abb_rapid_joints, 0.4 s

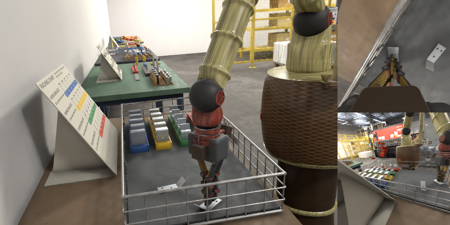R joints -60 39 40 66 0 35 -2, 354 559 44, 0 0 -100, 88 -48 0, 0. Torso joints 289. Base. Camera 264 1210 500, 26 -91 -31, -97 -25 -6
MoveAbsJ [-59.9,38.6,40.0,66.0,0.1,35.3,-1.5], vmax, fine, tool0;
g_MoveTo 0.0;
Set_torso [289.1];
Set_base [0.0,0.0,0.0];

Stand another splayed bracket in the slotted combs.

MoveAbsJ [-59.8,39.0,40.6,66.2,0.1,33.9,-1.4], vmax, fine, tool0;
